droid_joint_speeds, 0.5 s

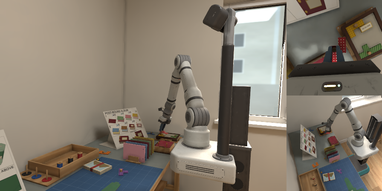R joints 55 28 126 -125 -13 -83, 374 -372 915, 33 -15 -93, -41 -91 0, 12. Torso joints 534. Camera -40 1089 1277, 37 -93 -6, -93 -37 3

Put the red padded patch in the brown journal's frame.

[0.25, 0.22, -0.43, -0.46, -0.49, -0.39, 1.00, 0.000]
